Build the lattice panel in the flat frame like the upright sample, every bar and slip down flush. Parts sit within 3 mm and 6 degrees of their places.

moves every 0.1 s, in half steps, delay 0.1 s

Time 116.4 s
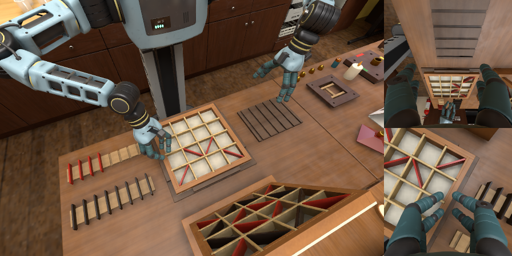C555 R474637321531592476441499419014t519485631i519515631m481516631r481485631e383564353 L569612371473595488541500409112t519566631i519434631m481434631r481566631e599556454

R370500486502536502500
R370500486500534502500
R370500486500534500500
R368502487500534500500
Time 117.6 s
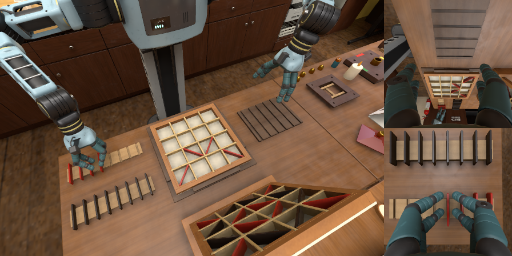C555 R418642315516592465409500458014t519485631i519515631m481516631r481485631e358567386 L569612371473595488542500409112t519566631i519434631m481434631r481566631e599556453

hold
R500498502
hold
R502498502
R502498502
R502498502
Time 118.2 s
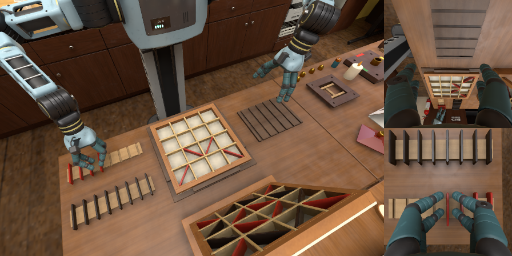C555 R418642315516592465409500458014t519485631i519515631m481516631r481485631e358567386 L569612371473595488541500409112t519566631i519434631m481434631r481566631e599556453

hold
hold
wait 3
R500512502
R500524502
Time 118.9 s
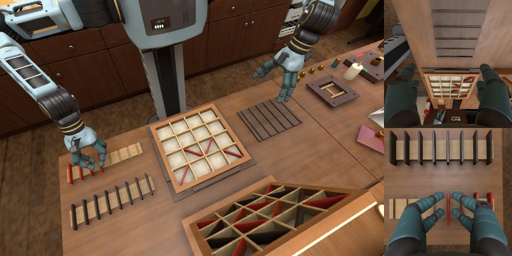C555 R418642315516592465409500458014t519485631i519515631m481516631r481485631e358567386 L569612371473595488541500409112t519566631i519434631m481434631r481566631e599556453

R498530502
R498524502
R498514502
hold
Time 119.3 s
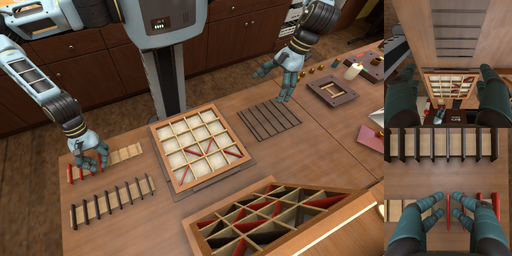C555 R418646315516592465409500458014t519485631i519515631m481516631r481485631e359567385 L569612371473595488541500409112t519566631i519434631m481434631r481566631e599556453

hold
hold
Rt500505500i500495500m500495500r500505500
hold
Rt500505500i500495500r500505500
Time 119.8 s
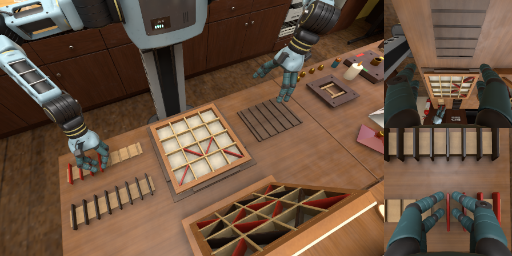C555 R418647315516592465409500458010t519487631i519514631m481514631r481486631e359567384 L569612371473595488541500409112t519566631i519434631m481434631r481566631e599556453

Rt500505500i500495500m500495500r500505500
Rt500505500i500495500m500495500r500505500
Rt500505500i500495500m500495500r500505500
R500496502t500502499i500496498m500495498r500505498
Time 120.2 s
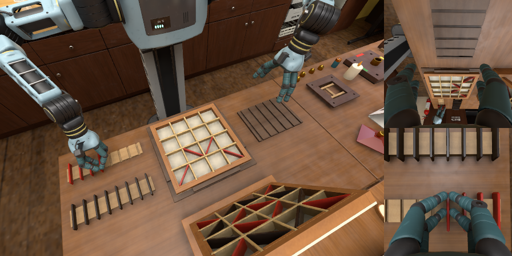C555 R418647315516592465409500458000t519493631i519508631m481510632r481490632e359567384 L569612371473595488541500409112t519566631i519434631m481434631r481566631e599556453

R500482502t500510494i500483490m500482490r500518490
R502464502t500513492i500479487m500478487r500523487
R511446504498498500500t500506497i500489495m500488494r500513494
R528436512498494498500t500499500i500499499m500496498r500504498
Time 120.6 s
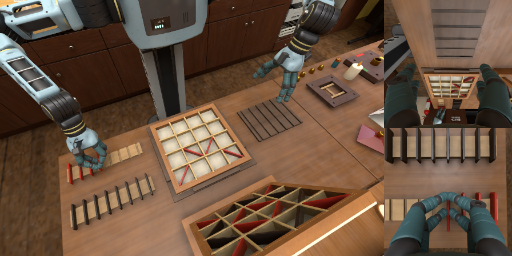C555 R418643315516592465409500458000t519495630i519505630m481508631r481492631e359567385 L569612371473595488541500409112t519566631i519434631m481434631r481566631e599556453

R562446522498486498500
R594464532498478498500i500499499
R615484538498472498500
R624494541498470498500
